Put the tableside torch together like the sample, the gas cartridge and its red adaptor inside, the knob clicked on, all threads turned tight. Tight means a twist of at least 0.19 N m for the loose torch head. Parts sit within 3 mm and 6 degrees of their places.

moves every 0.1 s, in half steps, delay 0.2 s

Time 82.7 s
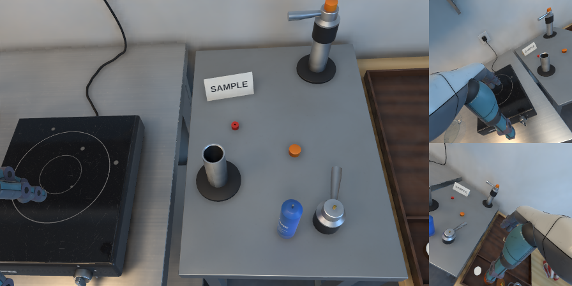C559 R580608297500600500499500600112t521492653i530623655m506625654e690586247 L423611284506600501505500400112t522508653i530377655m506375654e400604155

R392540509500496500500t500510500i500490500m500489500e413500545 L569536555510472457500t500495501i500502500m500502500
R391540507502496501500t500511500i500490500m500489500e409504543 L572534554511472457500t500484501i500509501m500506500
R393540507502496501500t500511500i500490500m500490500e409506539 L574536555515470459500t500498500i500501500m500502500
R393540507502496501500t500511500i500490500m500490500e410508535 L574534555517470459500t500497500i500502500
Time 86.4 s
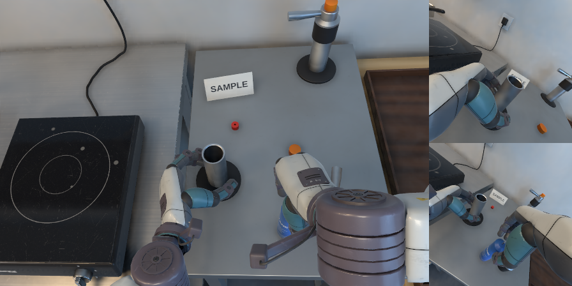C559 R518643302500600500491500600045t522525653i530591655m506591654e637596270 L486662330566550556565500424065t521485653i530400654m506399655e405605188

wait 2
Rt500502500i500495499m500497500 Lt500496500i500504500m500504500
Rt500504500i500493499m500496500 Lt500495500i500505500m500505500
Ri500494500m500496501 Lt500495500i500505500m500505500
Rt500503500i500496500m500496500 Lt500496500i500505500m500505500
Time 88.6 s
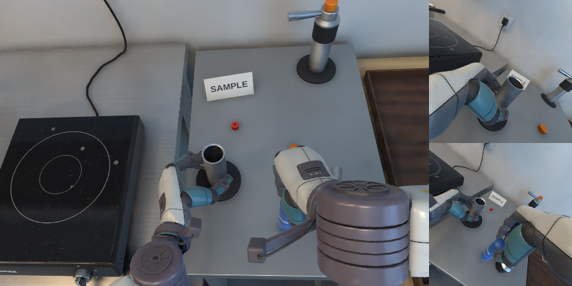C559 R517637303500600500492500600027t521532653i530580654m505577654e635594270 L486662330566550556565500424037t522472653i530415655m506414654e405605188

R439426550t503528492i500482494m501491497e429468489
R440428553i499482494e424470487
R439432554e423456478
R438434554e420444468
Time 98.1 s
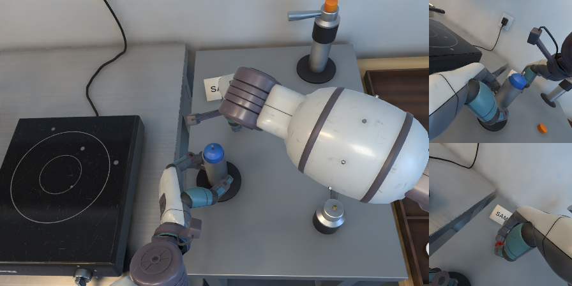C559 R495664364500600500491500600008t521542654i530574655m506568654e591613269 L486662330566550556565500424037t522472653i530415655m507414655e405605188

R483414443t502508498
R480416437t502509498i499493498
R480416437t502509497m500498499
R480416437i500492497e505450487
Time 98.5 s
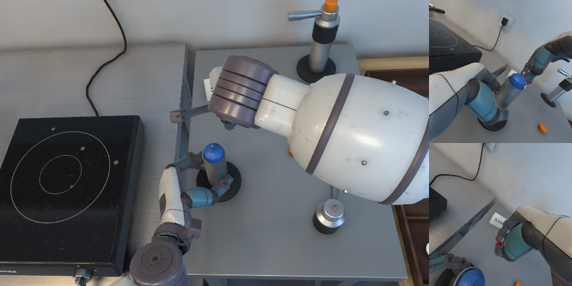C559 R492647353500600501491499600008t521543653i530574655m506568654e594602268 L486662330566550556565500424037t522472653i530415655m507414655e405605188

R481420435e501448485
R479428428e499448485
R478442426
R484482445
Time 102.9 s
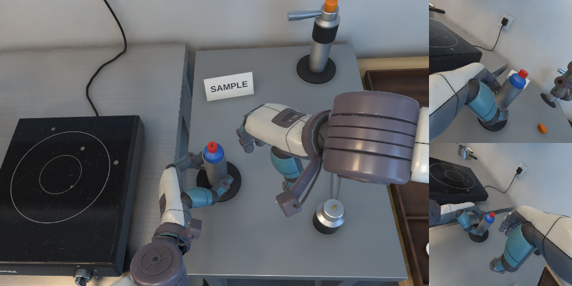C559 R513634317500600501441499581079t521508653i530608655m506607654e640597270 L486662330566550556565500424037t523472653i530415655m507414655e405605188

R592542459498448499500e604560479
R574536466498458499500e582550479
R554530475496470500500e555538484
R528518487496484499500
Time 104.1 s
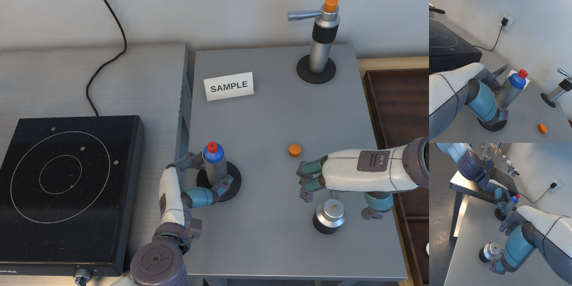C559 R539647305500600500409499542080t521508653i530608655m506608654e671614264 L486662330566550556565500424037t522472653i530415655m507414655e405605188

R500566500t500501500i499500500m500499500e507530498
R500550500t500504500i500498500m500499500
R500526500t500501500m500499500
Rt500501500i500499500
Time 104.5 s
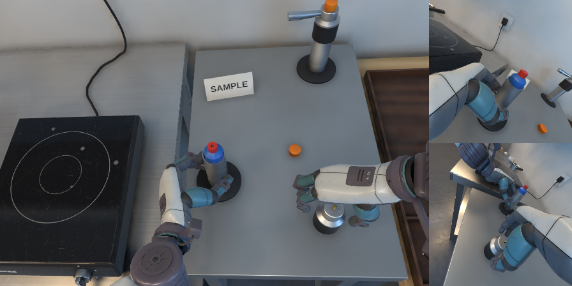C559 R538661305500600500409500542068t522514653i530603655m506603654e672622264 L486662330566550556565500424037t522472653i530415655m507414655e405605188

R502500501t500505500i500497500m500497500
Rt500499500i500499500m500499500
Rt500501500i500499500m500499500
Rt500503500i500496500m500496500
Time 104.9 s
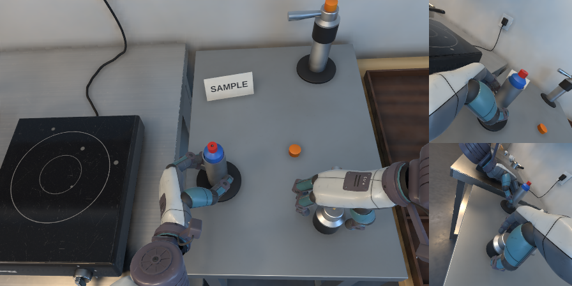C559 R538664305500600500409500542064t522517653i530601655m506601654e672623264 L486662330566550556565500424037t522472653i530415655m507414655e405605188

Ri500495500m500495500
Rt500504500i500495500m500495500
Rt500504500i500495500m500495500 Lm500511497
Ri500495500m500495500
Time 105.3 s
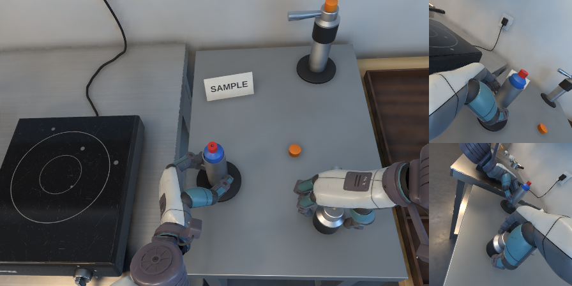C559 R539664305500600500409500542056t522520653i530596655m506596654e672623264 L486662330566550556565500424037t522472653i530415655m507414655e405605188

Rt500498500i500494500m500495500
Ri500494500m500495500
Ri500500499m500495500
Ri500501500m500495500
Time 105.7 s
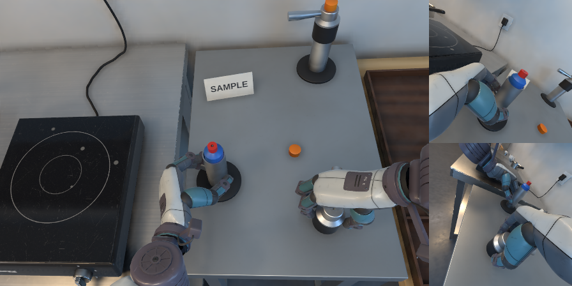C559 R539664305500600500409500542050t522520653i530591655m506590654e672623264 L486662330566550556565500424037t522472653i530415655m506414655e405605188

Rt500501500i500499500m500499500
Rt501513499i500491499m500497499
Rt501524496i500484497m500494498
Rt502532493i499480495m500490496
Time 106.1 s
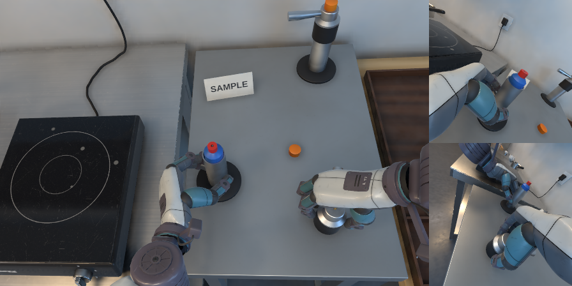C559 R539664305500600500409500542049t522519653i530589655m506587655e672623264 L486662330566550556565500424037t522472653i530415655m506414655e405605188

R500496500
R497474501t502532492i499479494m501488496
R492448504t502531493
R475424510500502500500e471458510
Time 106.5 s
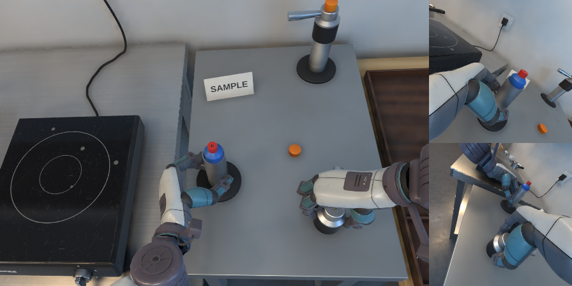C559 R539664305500600500409500542045t521522653i530588655m505587654e672623264 L486662330566550556565500424037t522472653i530415655m506414655e405605188

R455414518500504500500e447444517
R436414528500506500500
R426422532500508500500
R421434535501508498500
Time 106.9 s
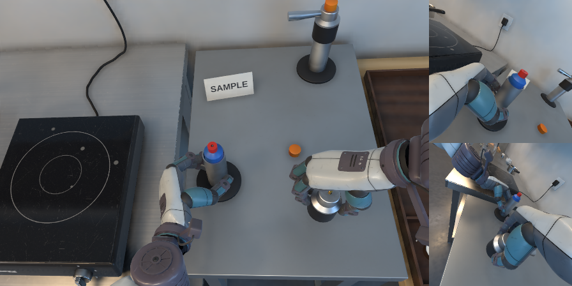C559 R532649308500600500410500544045t521522653i530587654m506586654e666616266 L486662330566550556565500424037t522472653i530415655m506414655e405605188

R416436537503508499500e405456516
R413440538502508501500e404458512
R411442538502508501500e400454506
R411444538502508501500
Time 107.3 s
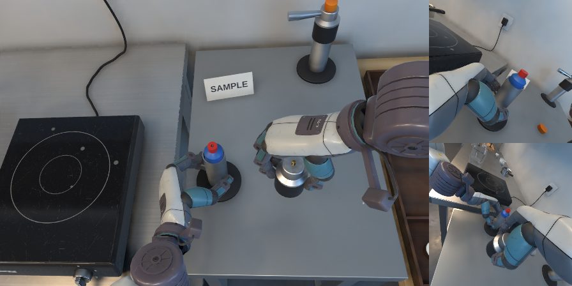C559 R516635316500600499413501549045t521522653i530587654m506586654e648607271 L486662330566550556565500424037t522472653i530415655m506414655e405605188

R411446540502508501500
R410456541502510501500
R411464540504510501500e397458484
R431488530e423454482
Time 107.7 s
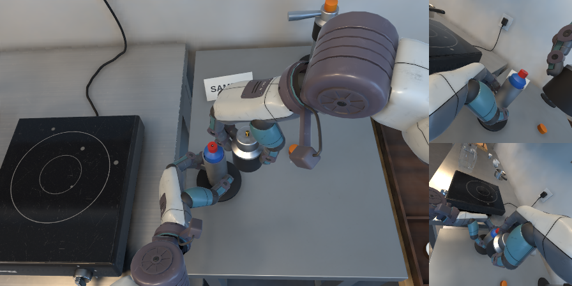C559 R498624324500600498415501553045t521522653i530587654m506586654e626599271 L486662330566550556565500424037t522472653i530415655m506414655e405604189

R457506518504504500500e457464484
R483512511e486486493
Re501496498
hold
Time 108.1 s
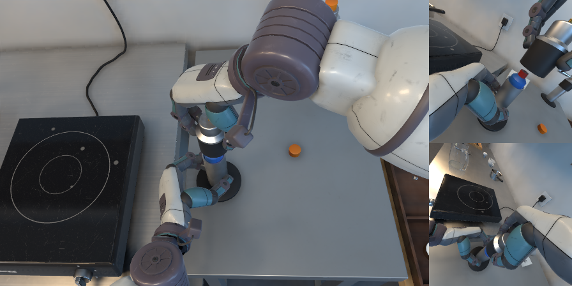C559 R485622329501600499418501557045t521522653i530587654m506586654e609591268 L486662330566550556565500424037t523472653i530415655m506414655e405605188

hold
R495514502
R492528505
R492542504
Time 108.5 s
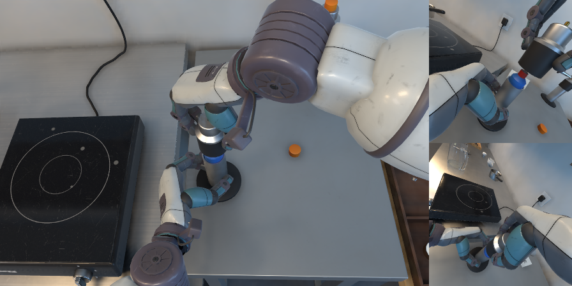C559 R485623329500600500418500557045t521522653i530587654m506586654e608591268 L486662330566550556565500424037t522472653i530415655m506414655e405605188

R497544501
R502538501e507512505
R502526501
R500516500
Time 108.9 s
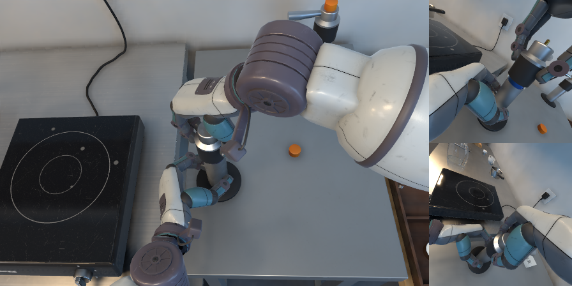C559 R484631330500600500418500557045t521522653i530587654m506586654e608595269 L486662330566550556565500424037t522472653i530415655m506414655e405605188

R500514500500502500500
R500508500499516502500
R499502502499534502500
R499502502500556500500
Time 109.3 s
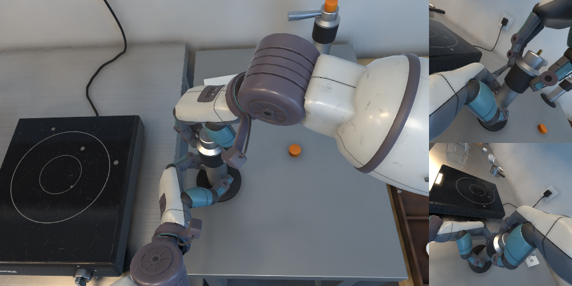C559 R484635330500600500419500558045t521522653i530587654m506586654e609596270 L486662330566550556565500424037t522472653i530415655m506414655e405605188

R497502503501574498500e471472487
R497500503501590498500e447494489
R499500504503602499500
R499500504503608499500
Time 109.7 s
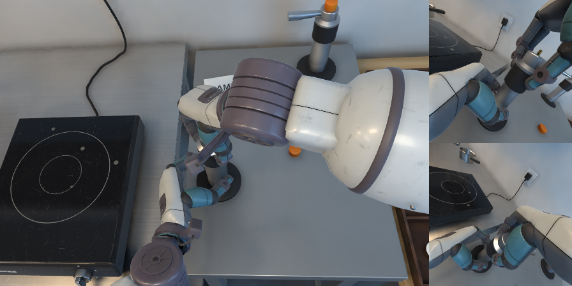C559 R484635331500600499450501587045t521522653i530587654m506586654e607591268 L486662330566550556565500424037t522472653i530415655m506414655e405605188

R499500504503604499500
R499500502503580497500t504532492m500489497 Lt502470492
R499500502501546496500e437494475
R501500503501522498500
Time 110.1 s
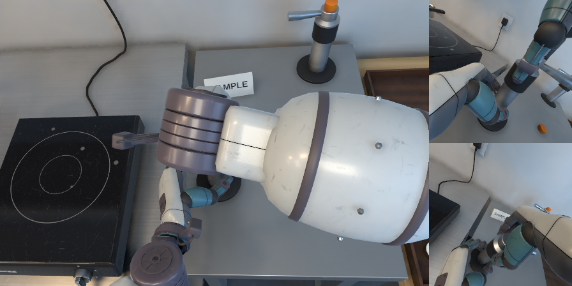C559 R484635331498600499521501598044t520522653i530587654m506586654e590589264 L486662330566550556565500424037t522472653i530415655m506414655e405605188

R501500503501514498500
R499500502501512498500
R497500501501512498500
R499500502501510498500
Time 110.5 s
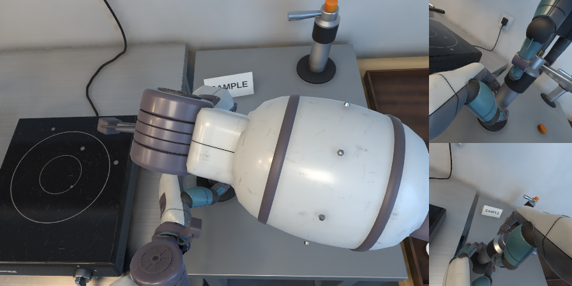C559 R484635332499600500537500593044t520522653i530587654m505586654e581589261 L486662330566550556565500424037t522472653i530415655m506414655e405605188

hold
hold
R500498500
hold
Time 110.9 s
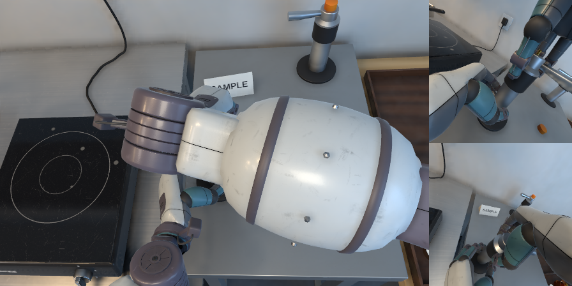C559 R484635332500600500542500591044t520522653i530587654m505586654e578589259 L486662330566550556565500424037t522472653i530415655m506414655e405605188

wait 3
R499500502t503518497i500489497m501494498
Rt500502500i500499500m500499500
Rt500499500i500501500m500501500
hold
Rt501501500i500501500m500501500
R501500498t501501500i500502500m500501500
R512490492500496500500t501497500i500505500m500505500
R525480484499492502500t501495500i500509500m500512500
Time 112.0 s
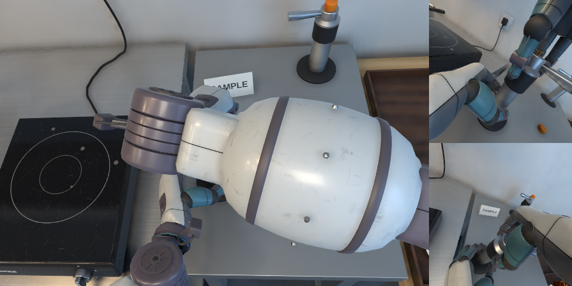C559 R484635332500600500542500591049t519518653i530588654m505588655e578589259 L486662330566550556565500424037t522472653i530415655m506414655e405605188

R535470468499488502500t501494500i500510500m501512500
R536468454500484500500t501498500
R525474439500480500500t501501500e566470512
R510484433498480499500e551476506
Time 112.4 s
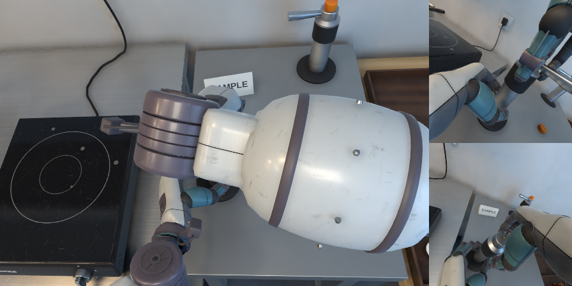C559 R488632328500600500537500593063t521514653i530597654m505599655e587586262 L486662330566550556565500424037t522472653i530415655m506414655e405605188

R490494435496478499500t500501500e525488503
R470498442498478499500m500499500e503494499
R452500457498478499500e481500495
R441500474498478499500e467504492
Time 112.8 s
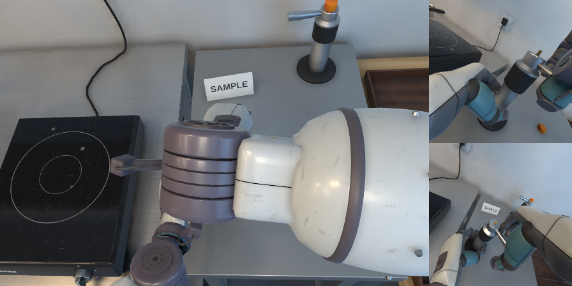C559 R491628316500600501524499597067t521515653i530602654m506601655e597582263 L486662330566550556565500424037t522472653i530415655m506414655e405605188

R439502499498478499500e460510492
R446502520499478502500e463514495
R457502542499478502500e472514496
R472504558499478502500m500503500
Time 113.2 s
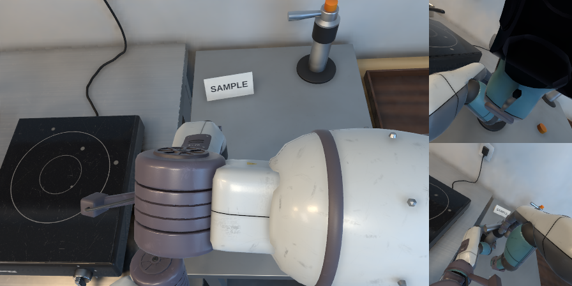C559 R480628310501600500509500600065t521515653i530600654m506599655e592582262 L486662330566550556565500424037t522472653i530415655m506414655e405605188

R494502568499478502500m500505500
R514502571499480502500m500505500
R538502565501480503500m500504500
R554502556501478503500m500503500
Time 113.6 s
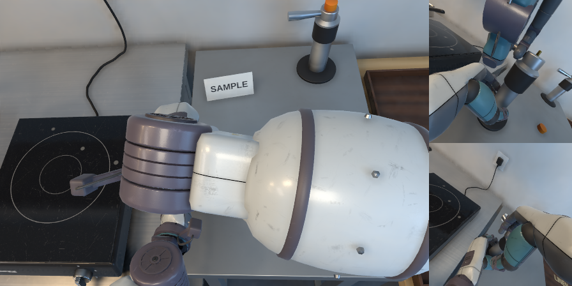C559 R474628319501600500493500600065t521515653i530600654m506599654e587586261 L486662330566550556565500424037t522471653i530415655m506414655e405605188

R570502536502478501500e587508526
R577502518500480500500e596504523
R577500494499480502500e603504521
R571500475499478502500m500499500e603504516
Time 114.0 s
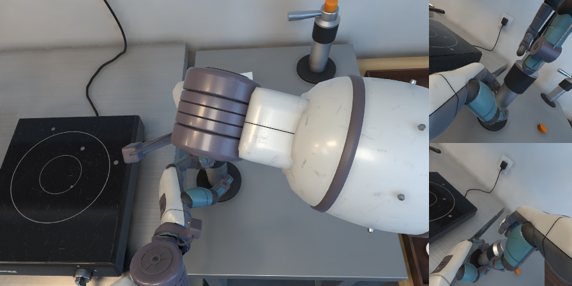C559 R483628330500600500478500598066t521515653i530600654m506603654e598589266 L486662330566550556565500424037t522472653i530415655m506414655e405605188

R556500457500478500500
R540500444498480499500m500498500
R517502438498480499500m500498500
R495502438498478499500
